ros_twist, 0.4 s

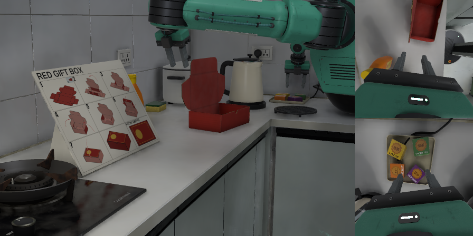R 596 -659 86, 21 -29 -94, -85 -52 -3, 62. L 606 192 248, 2 -38 -93, -100 -8 1, 44. Base. Camera -483 1497 400, 63 -75 -20, -77 -64 0

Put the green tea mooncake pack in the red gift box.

right_twist: {linear: {x: 0.041, y: -0.202, z: -0.026}, angular: {x: 0.09, y: 0.09, z: -0.32}}
right_gripper: {position: 0.062}
left_twist: {linear: {x: 0.000, y: -0.001, z: 0.000}, angular: {x: 0.00, y: 0.00, z: 0.00}}
left_gripper: {position: 0.044}
cmd_vel: {linear: {x: 0.000, y: 0.000}, angular: {z: 0.000}}
